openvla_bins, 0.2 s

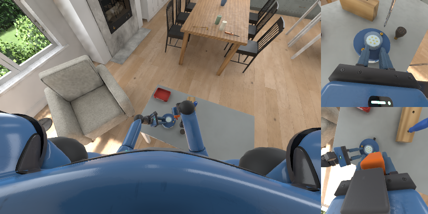R 115 34 751, -7 14 99, 98 -17 9, 46. L 26 117 901, 82 12 57, 19 87 -46, 30. Base. Camera 932, 0 -47 -88

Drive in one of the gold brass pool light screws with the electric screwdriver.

127 129 130 128 128 128 98 128 128 128 128 128 128 82 128 128 128
